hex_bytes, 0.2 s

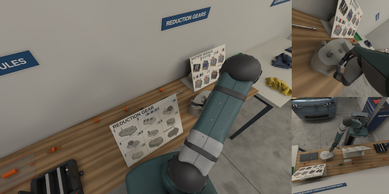R 407 777 535, 1 100 2, 55 -2 83, 2, tips 20 34 106, 19 59 108, 7 44 72. Base. Head -17 50. Camera 853, 0 76 64, 100 0 0

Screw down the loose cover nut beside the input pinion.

800800800800800800F617A27F87FF8517EF7FF800800800800800800800800
